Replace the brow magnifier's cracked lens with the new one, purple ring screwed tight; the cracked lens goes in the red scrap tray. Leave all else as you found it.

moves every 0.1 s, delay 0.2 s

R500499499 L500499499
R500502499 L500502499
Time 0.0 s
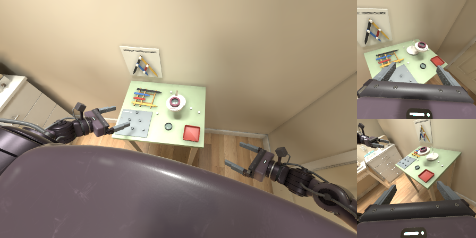C562 R556649287431546555570524567110e622571189 L438643328567547557568491427110e379537278

R500509499e500510500 L500509499e500510500
R500518499e500519500 L500517499e500518500
R500523499e499524500 L500523499e500524500
R501524499e498524500 L501523499e499525500
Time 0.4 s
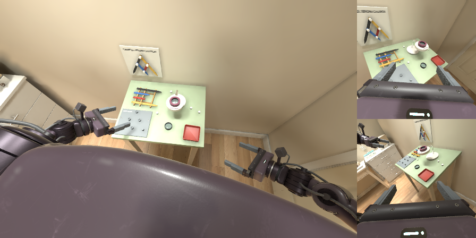C562 R556650287431546555570524568110e621570189 L438644328567547557568491427110e379536278

R500520499e499521500 L500520498e499521500
R500517499e500519500 L499517498e500518500
R500514498e502515500 L500514499e501515500
R500507498e503508500 L501507499e501508500
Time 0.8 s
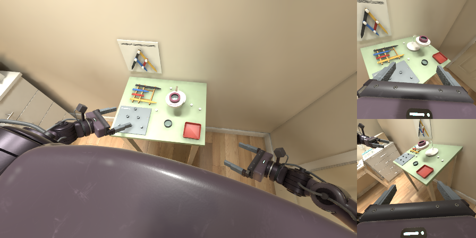C562 R556651287431546555570524567110e621572189 L438645328567547557568491427110e379538278

L500501499
hold
R500500499
hold
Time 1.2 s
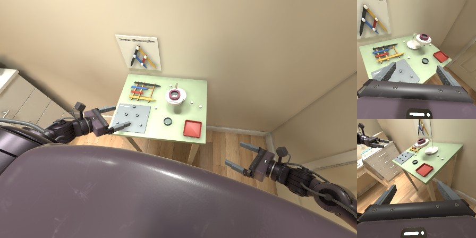C562 R556649287431546555570524567110e622570189 L438643328567548557568491427110e379536278

R500500499500500500462 L501500499500500501475
R494497505498502496500 L507498504503502507500
R485493514495506491500 L515496511506504515500
R477488523493509486500 L523495516509507524500
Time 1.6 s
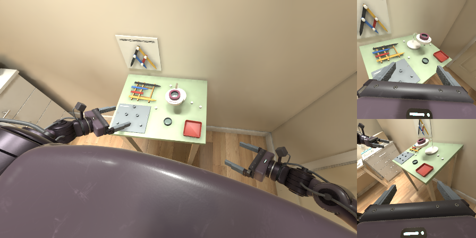C562 R556649287431547555570524567110e622571189 L439643328566549557568492427110e379536278

R472486527491511482500 L529495520511511531500
R470486529490512481500 L531495522510514535500
R470486529490512481500 L532495522509515536500
R473489527494510484500 L529495519506515532500
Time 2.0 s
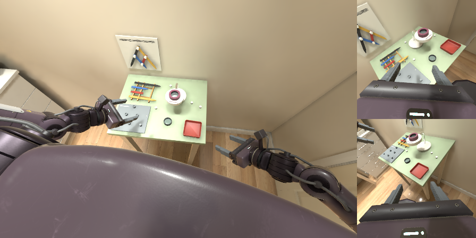C562 R545644298452567557583514554072e618582193 L449641336552563558554528420085e380532279

R475493525499507489500 L524497517503515527500
R476496522501506494500 L521498515502514525500
R474498522504504499500 L520499513500515523500e510576509
R473501524508502503500 L522500512497517521500e523576520
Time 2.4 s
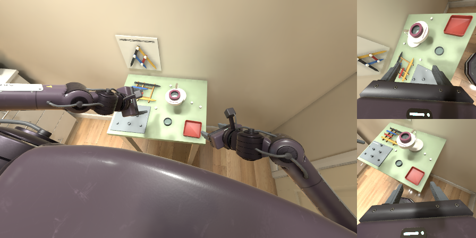C562 R533640310474578557591500541072e605605213 L462640345532578554515552416085e379544278

R473503525510501505500 L525502513495519521500e539570533
R470505529512501506500 L531505515491524521500
R468507531513501506500 L535507517488529521500
R477506523510501505500 L532507514487529518500e558507554
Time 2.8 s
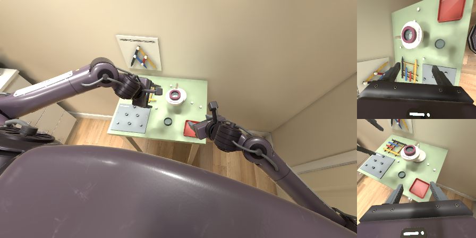C562 R520641322473570566592499538072e600609222 L472640352519588544475548416085e388575287

R486503514507501503500 L527506511489525514500e543478549
R490501507506501502500 L521504509491522511500e536468541
R494500503 L514502505493516508500e528476527
R499499500 L510501503495510504500e519481517
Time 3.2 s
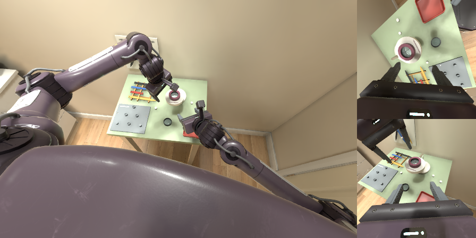C562 R509643331470559575593500537072e594611229 L486644358509598520430520432085e414576312

L509502501496508502500e514469517
L508501502497508502500e514456518
L506500504497508502500e517454516
L506501503497508502500e521458513
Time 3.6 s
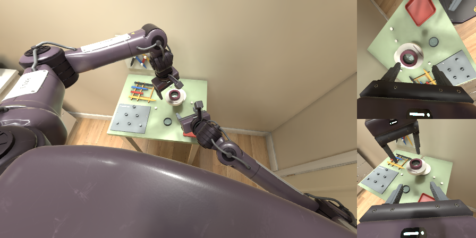C562 R509643331470558576593499537072e594611230 L490645360506599513420513442085e421563320

L505501502497508503500e524464510
L505501502497508503500e529467507
L507502503496509503500e533466506
L510502505495512503500e547463504
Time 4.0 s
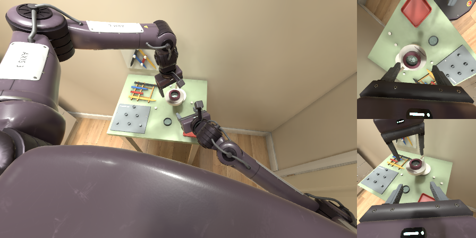C562 R509643331470558576593500537072e593611230 L492645362504600508414507450085e428549323

L510501506495514503500e552468501
L505499503497509502500e532483499
hold
L498500498
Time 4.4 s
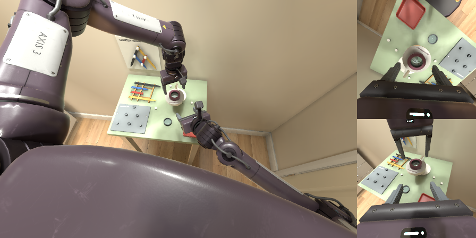C562 R509644331470558576593500537072e593611230 L496646365500600500406500467085e447533324

hold
hold
hold
L501499498
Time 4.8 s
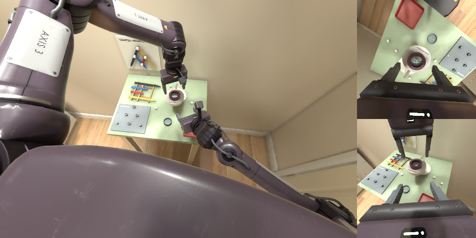C562 R509643331470558576593499537072e594611230 L496647365500600500406500467085e448533324

hold
R500499498
L500499498
hold
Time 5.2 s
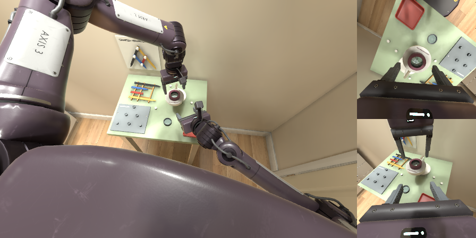C562 R509643331470558576593500537072e593611230 L496647364500600500406500467085e447533324

L500499499500500500489
L500506499
L499515499
L499518499
L499516499
